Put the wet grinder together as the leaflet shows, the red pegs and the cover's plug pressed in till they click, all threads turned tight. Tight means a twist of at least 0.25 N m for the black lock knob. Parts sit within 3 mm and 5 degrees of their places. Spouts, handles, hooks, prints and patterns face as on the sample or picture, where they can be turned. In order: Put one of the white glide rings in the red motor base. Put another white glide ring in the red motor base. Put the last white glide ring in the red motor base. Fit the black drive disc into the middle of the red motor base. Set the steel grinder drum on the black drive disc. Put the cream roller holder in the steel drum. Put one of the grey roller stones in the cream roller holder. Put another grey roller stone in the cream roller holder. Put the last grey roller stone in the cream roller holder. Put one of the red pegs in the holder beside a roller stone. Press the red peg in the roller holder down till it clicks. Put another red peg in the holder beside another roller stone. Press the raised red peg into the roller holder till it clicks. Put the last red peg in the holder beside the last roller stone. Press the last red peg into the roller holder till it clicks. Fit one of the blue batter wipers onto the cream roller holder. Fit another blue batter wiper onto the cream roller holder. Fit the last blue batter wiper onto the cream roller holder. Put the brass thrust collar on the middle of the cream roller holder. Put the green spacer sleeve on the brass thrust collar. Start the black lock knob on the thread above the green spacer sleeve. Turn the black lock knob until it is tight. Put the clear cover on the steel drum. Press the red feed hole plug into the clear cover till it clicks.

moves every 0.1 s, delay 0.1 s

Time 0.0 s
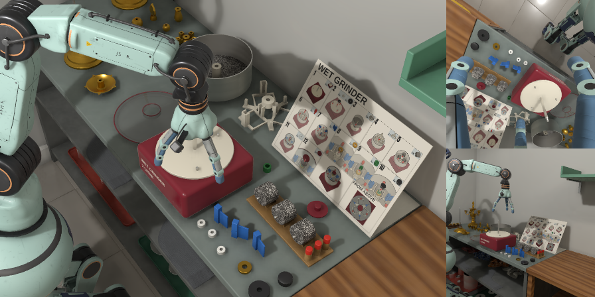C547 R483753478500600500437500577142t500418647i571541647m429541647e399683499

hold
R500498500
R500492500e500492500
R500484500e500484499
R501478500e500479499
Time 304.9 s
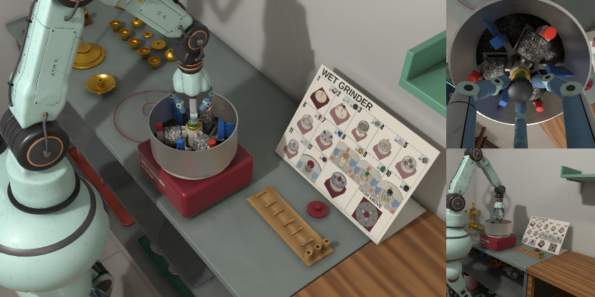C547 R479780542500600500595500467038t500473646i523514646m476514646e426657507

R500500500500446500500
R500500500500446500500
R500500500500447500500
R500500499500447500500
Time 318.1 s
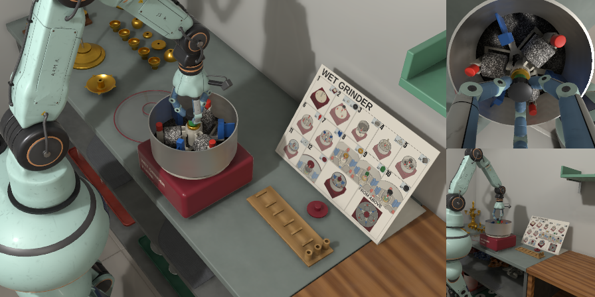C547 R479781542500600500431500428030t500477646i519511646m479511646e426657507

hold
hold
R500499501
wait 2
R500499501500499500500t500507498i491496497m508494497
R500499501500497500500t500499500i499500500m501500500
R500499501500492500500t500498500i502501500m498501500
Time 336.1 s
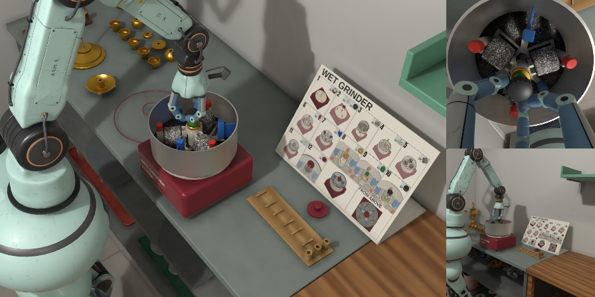C547 R478781542500600500483500401033t500473646i496522636m482516646e426657507

R502500501500448500500i503499501
R501500501500448500500i504499501
R501501501500447500500
R501501501500447500500
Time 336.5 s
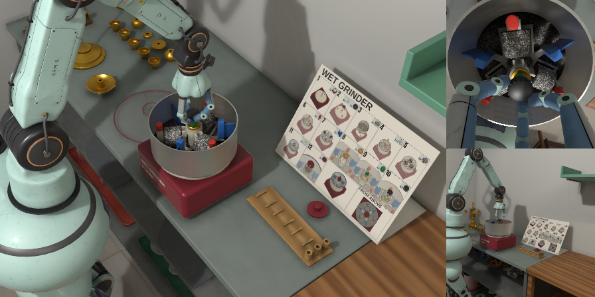C547 R479781542500600500557500418033t500474646i498523636m482516646e426657507

R500500501500448500500i502497502
R500500501500449500500
R500500500500449500500i501497501
R499500500500453501500i501496500
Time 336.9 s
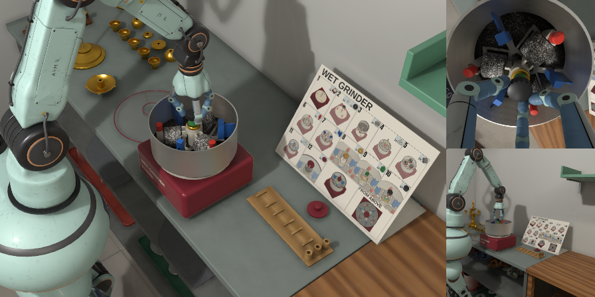C547 R479781542500600500598500482033t500474646i499523638m482516646e426657507

R499500501500471501500
R500500501500489500500i501496500
R499500500i501496500
R499500500
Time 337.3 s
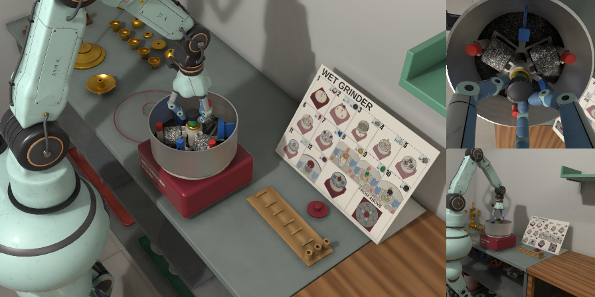C547 R479781542500600500598500518033t500474646i498522637m482516646e427657507

Rt500499500i511490506m501494501
R499500500500502500500i517486509
R499500500500504500500i518488508
R498501500500508500500t500506498i505487501m505496497
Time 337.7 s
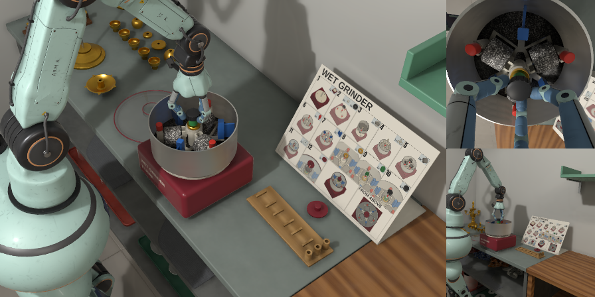C547 R479781542500600500599500516031t500472647i509519644m482512647e426657507

R497501500499515500500t500516494i482484487m517490490
R498500500499526500500t500524489i467482475m527484481
R498500500500536501500t500524488i465482471m528481479
R498500499500541500500t501523490i464483472m526479480
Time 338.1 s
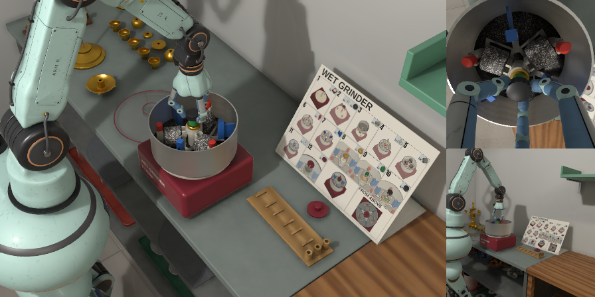C547 R479781542500600500599500487028t500476646i515514645m485516646e426657507

R498499499500539500500t501522490i464485472m524475480
R498499500500525500500t501523489i470482475m519474483
Rt501524488i476480478m514473485
R499499503500504499500t501525487i487474486m520476481
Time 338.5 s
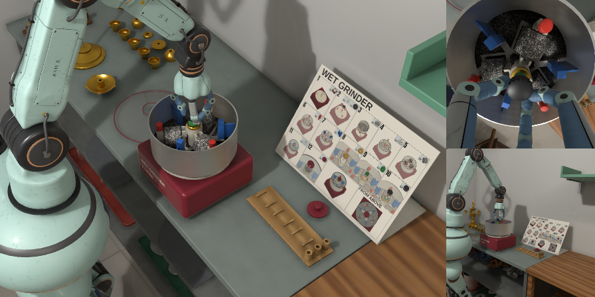C547 R479782541499600499585501447026t500475646i499520639m491515644e427658507

Rt501524488i491474488m520480482
hold
Rt501518492i489482489m516486488
R501499506500500499500t500506498i497494497m505495497
R501499506500498499500t500499500i501500500m499500500
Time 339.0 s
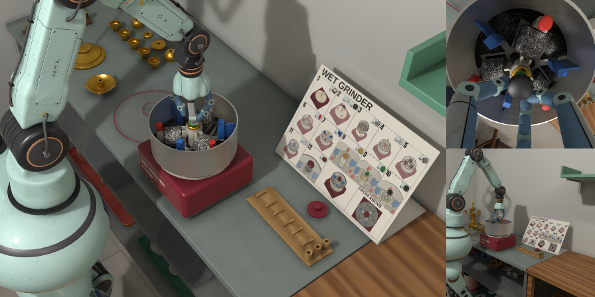C547 R479782540499600500584500446025t500475646i498519639m492515643e427657507

R501499505500493499500t500497500i503501500m497500500
R500500504501486500500t500497500i504500500m498500500
R500500503500475500500m500499499
R500500501500466500500t500501500
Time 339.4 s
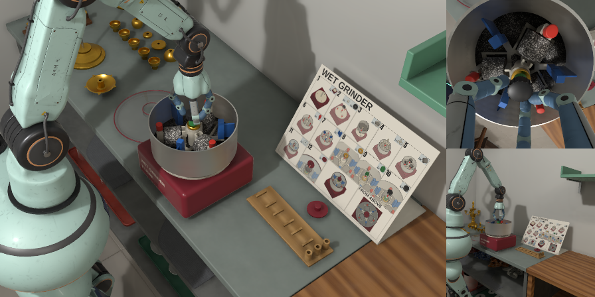C547 R479781542499600500592501461033t500472646i499523639m486518645e427657507

R500500501500461500500t500503500i503497501m503498499
R500500501500463500500i503496501m504498498
R499500501500477500500t500502500m504498498
R499500501i502496501m505498498
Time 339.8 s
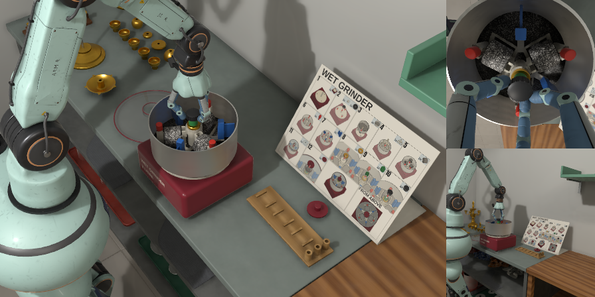C547 R479781542500600500599500514032t500474646i501523639m486517644e427657507

Rt500502499i503495501
R499500501500500500500m506498498
hold
Rt500503500i509487504m500492500
R499500501500501500500t500513495i502479499m510486493
R498500501500503500500t500522490i490474490m522481485
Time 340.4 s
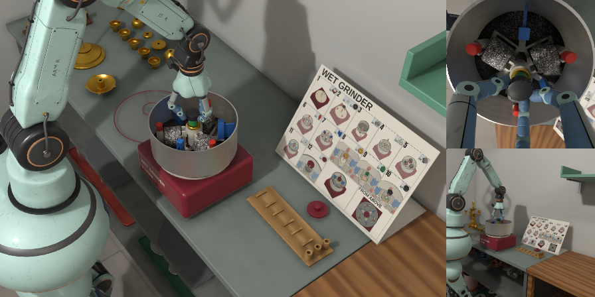C547 R479781542500600500599500517029t500474646i504521641m485514645e427657507

R497500501500509500500t500526487i482474483m525482481
R497500502500516500500m524483483
R497500502500526500500i484476484m522483483
R497500503500536500500m520482484
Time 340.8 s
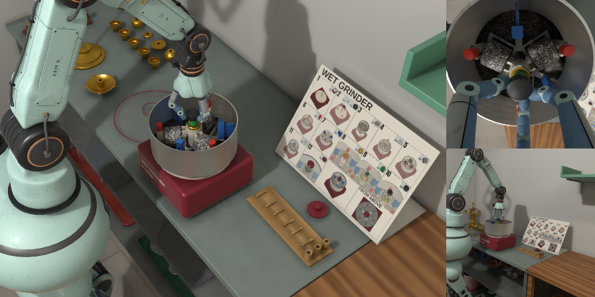C547 R479781541500600500600500500025t500475646i502519641m490514644e427657507

R498499504500541499500i487474485m519479483
R498499505500540499500
R498499504500526499500
Ri484475484m514476485
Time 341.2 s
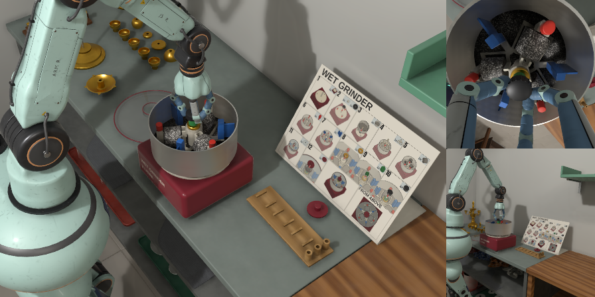C547 R479782541499600500586501449026t500474646i504519641m495518642e427658507

hold
hold
Rt500513495i489489493m509489493
R499499504501500499500t500499500i499500500m501500500
R499499504500494500500t500498500i501501500m498501500
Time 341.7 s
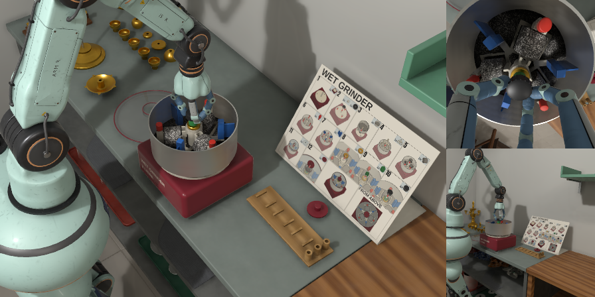C547 R479782541499600500585500447027t500474646i506519642m495518643e427657507

R499500503500488500500t500497500i502500500m498500499
R499500501500477500500
R499500500500466500500t500501500
R499500501500462500500t500503500i501498500
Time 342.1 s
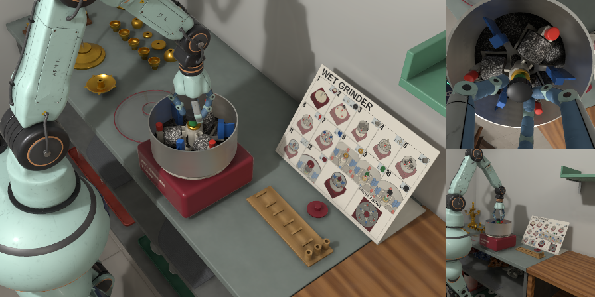C547 R479781542500600500594500467034t500471646i507522642m491521643e427657507

R499500501500463500500i501497500m502498499
R500500501500477500500m504497499
R500500500500492500500i501496500m504497498
R499500500m504497498
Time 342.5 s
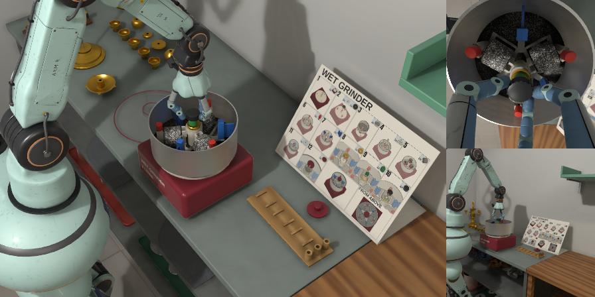C547 R479781542500600500599500514032t500474646i508522642m490521643e427657507

Rm504497498
Rt500504499i507487502m495487501
R499500501500502500500t500514495i495480496m506481495
R498500500500504500500t500523489i482476486m519477485
R497500499500508500500t500527487i474480480m524478481
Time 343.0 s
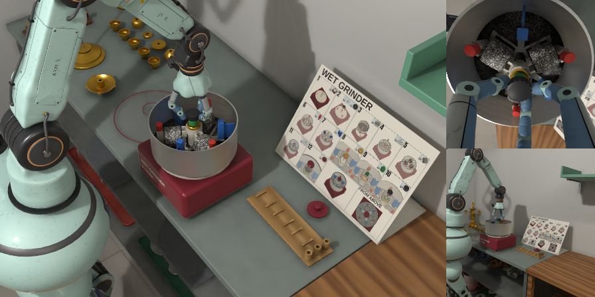C547 R479781542500600500599500515029t500474646i513516644m489517644e427657507

R497500499500515500500m522479482
R497500500500527500500i474481480m520478483
R497500500500537500500i474481480m518477484
R497500499500541500500i474482480
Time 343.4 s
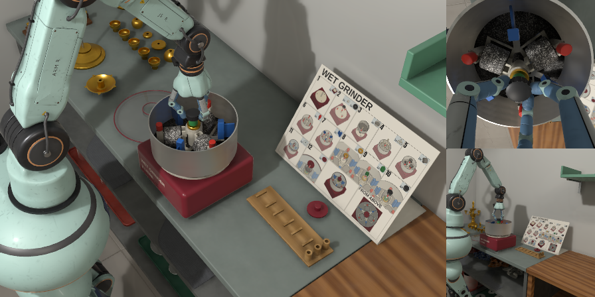C547 R479782542500600500600500492027t500475646i511516644m494519643e427657507

R497499499500539500500
R497499499500525500500i474484481m511474486
R496499497499510500500
Rt500523488i474488481m509472487
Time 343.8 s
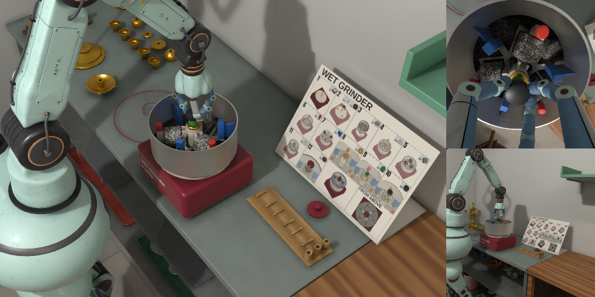C547 R480782543500600501584500446024t500476646i511513643m499520641e427658507

hold
Rt500518492i479490487m509479490
Rt500506498i492497497m503494498
R495499496500499500500t500499500i501500500m499501500
R496499497500493500500t500497500i502501500m497501500
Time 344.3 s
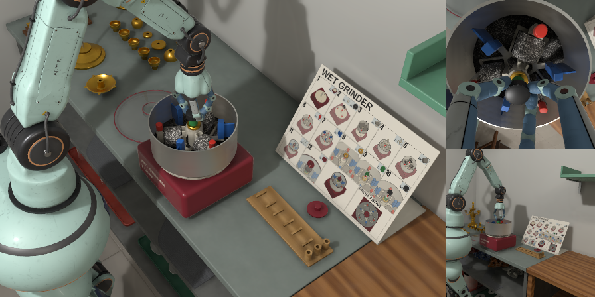C547 R480782543500600500584500446026t500476646i512513644m500521641e427658507

R497499497499486500500t500497500i501501499m496500500
R498500498499474500500t500498500
R498500499499464501500
R499500500500460501500t500501500i498498499m498498500
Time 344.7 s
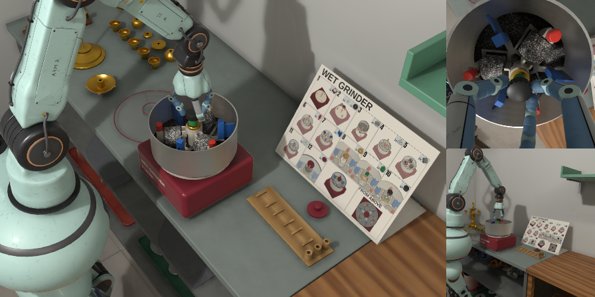C547 R479781542500600500596500473033t500472646i515517644m496523641e426657507

R499500500500462500500t500502500
R499500500500476500500i499495499m500498500
Ri498495499
R499500500500499500500i498494498m502498499
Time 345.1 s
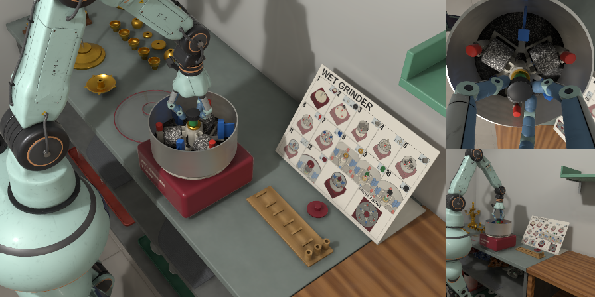C547 R479781542500600500599500517032t500474646i515517644m493523642e426657507

Rt500501499
Rt500504499i502491500m495488501
R499500500500502500500t500514495i490486494m503479496
R499500499500504500500t500523490i478482486m515475487
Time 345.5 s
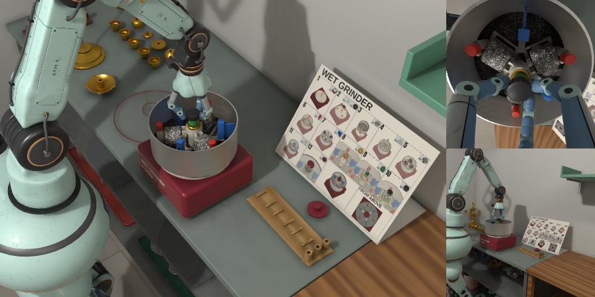C547 R479781542500600500598500517030t500474646i516514644m492520643e426657507

R498500499500509500500t500526487i474482482m521476482
R497500499500515500500i475483483m520477483
R497500499500526500500m518477484
R498500498499537500500i475484483
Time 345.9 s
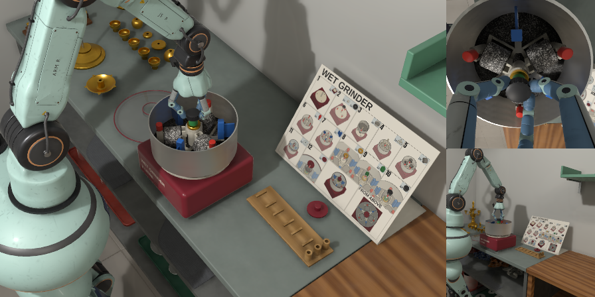C547 R479782542500600501600500501027t500475646i514512644m495519642e427657507

R498500498499541500500i475486483
R498499498500539500500i473489483m513475486
R497499497500525500500
R496499495500510500500t500522489i473495484m510473486
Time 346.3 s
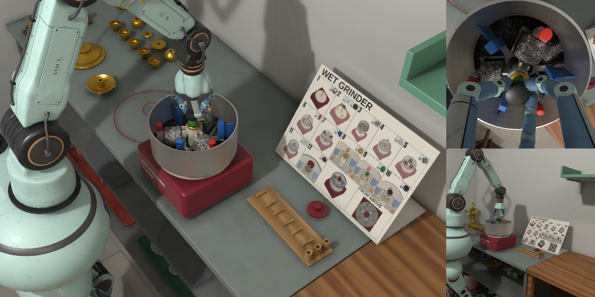C547 R480782543500600500586500449023t500478645i515505643m500520640e427658508

hold
Ri472497484m508472487
R496499495499501500500t500516492i479494488m508479489
R496498495499500500500t500506498i492499497m503494497
R496498495499498500500t500499500i501501500m499501500
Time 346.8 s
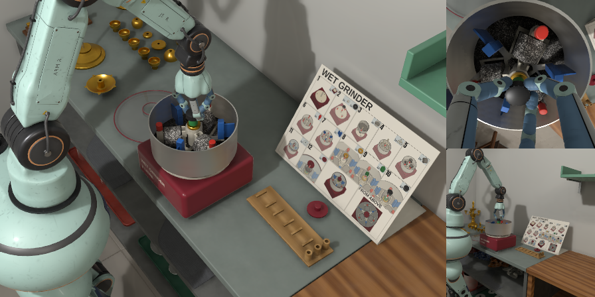C547 R480782543500600501584501446023t500477645i516505643m501520640e427658507

R497499496499493500500t500497500i502502500m497501500
R498499497499486500500
R498500498500476500500
R499500499500466500500m497498501
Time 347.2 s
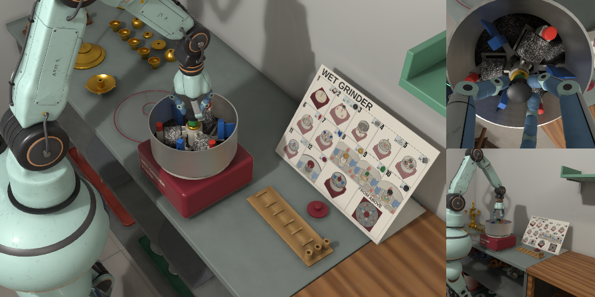C547 R479781542500600500592500462032t500474645i521508644m500523640e427658507

R499500499500462500500i497499499
R499500499500463500500i497497498
R499500499499477500500i497495498
Ri497494498
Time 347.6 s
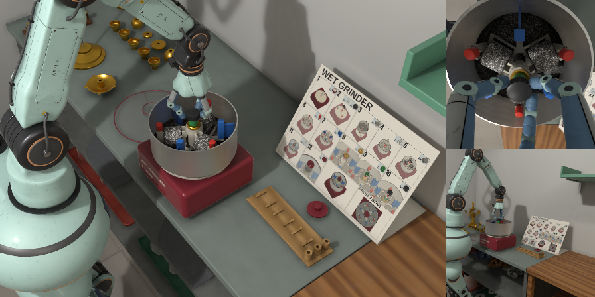C547 R479781542500600500599500513032t500473645i520511644m497523641e427657507

R499501499500499500500i496493497m501498499
Ri495493497m502498499
R499500499
Ri497499500m495488502
R498500499500502500500t500511496i486494494m501479497
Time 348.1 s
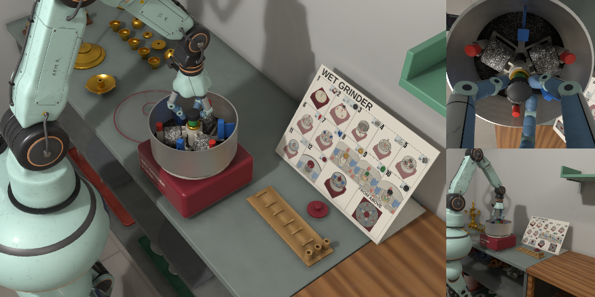C547 R479781542500600500599500517032t500473645i521509644m497522641e427657507

R498500499500504500500t500521491i475488486m513475488
R498501499500509500500t500524489i473486483m519475483
R498500498500515500500m519475483
R498500498500526501500i475489484m518476483
